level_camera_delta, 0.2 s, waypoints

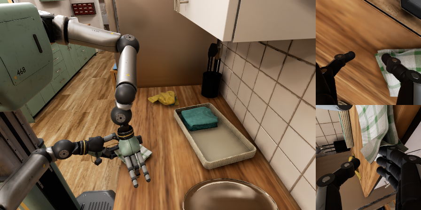R -200 580 558, 82 37 43, -33 93 -17, 29, tips 0 -25 145, 23 22 147, 0 22 147, -23 22 147. L -117 583 423, 13 94 -30, -41 33 85, 48, tips 0 34 145, 23 -101 130, 0 -32 147, -23 -100 131. Base. Camera 1524, -2 55 84, 100 4 0

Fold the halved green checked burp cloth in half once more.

R501503500500500500501t500500500i500514503m500500500r500500500 L502501497499500500499t500498500i500499499m500500500r500497497 B500500500
